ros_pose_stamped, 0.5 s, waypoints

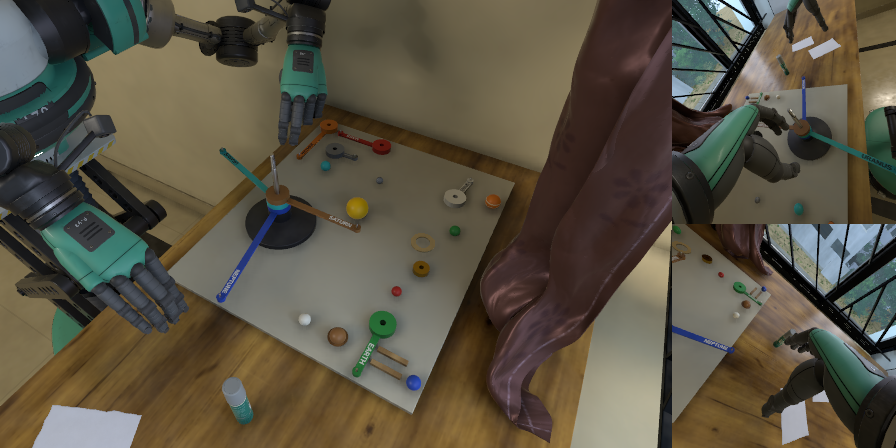R 462 -119 172, 0 0 -100, 100 0 0, 96, tips 15 -12 123, 21 106 124, 4 106 125, -13 107 122, -28 104 102. L 432 255 185, -15 -10 -98, -57 82 0, 54, tips 15 -12 125, 24 -81 125, 6 -81 125, -10 -40 66, -21 -39 60. Base. Camera 835 -269 641, -34 58 -74, 86 50 0
right_pose: {position: {x: 0.4616, y: -0.1189, z: 0.1716}, orientation: {x: -0.707, y: -0.707, z: -0.001, w: 0.003}}
right_gripper: {position: 0.0960}
right_thumb: {thumb_x: 0.0149, thumb_y: -0.0120, thumb_z: 0.1231}
right_index: {index_x: 0.0211, index_y: 0.1056, index_z: 0.1242}
right_middle: {middle_x: 0.0039, middle_y: 0.1063, middle_z: 0.1253}
right_ring: {ring_x: -0.0126, ring_y: 0.1067, ring_z: 0.1216}
right_little: {little_x: -0.0281, little_y: 0.1044, little_z: 0.1022}
left_pose: {position: {x: 0.4319, y: 0.2553, z: 0.1851}, orientation: {x: 0.298, y: -0.951, z: 0.026, w: 0.085}}
left_gripper: {position: 0.0543}
left_thumb: {thumb_x: 0.0151, thumb_y: -0.0118, thumb_z: 0.1245}
left_index: {index_x: 0.0242, index_y: -0.0811, index_z: 0.1250}
left_middle: {middle_x: 0.0064, middle_y: -0.0811, middle_z: 0.1248}
left_ring: {ring_x: -0.0099, ring_y: -0.0399, ring_z: 0.0658}
left_little: {little_x: -0.0210, little_y: -0.0389, little_z: 0.0597}
base: {forward: 0.0000, left: 0.0000, turn_left: 0.000}

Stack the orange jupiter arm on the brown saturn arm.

right_pose: {position: {x: 0.4617, y: -0.1190, z: 0.1718}, orientation: {x: -0.707, y: -0.707, z: -0.001, w: 0.002}}
left_pose: {position: {x: 0.4051, y: 0.3584, z: 0.1537}, orientation: {x: 0.570, y: -0.817, z: 0.046, w: 0.070}}
left_gripper: {position: 0.0541}
left_thumb: {thumb_x: 0.0156, thumb_y: -0.0123, thumb_z: 0.1245}
left_index: {index_x: 0.0242, index_y: -0.0812, index_z: 0.1250}
left_middle: {middle_x: 0.0063, middle_y: -0.0803, middle_z: 0.1248}
left_ring: {ring_x: -0.0099, ring_y: -0.0400, ring_z: 0.0656}
left_little: {little_x: -0.0216, little_y: -0.0387, little_z: 0.0596}
base: {forward: -0.0002, left: -0.0001, turn_left: 0.000}
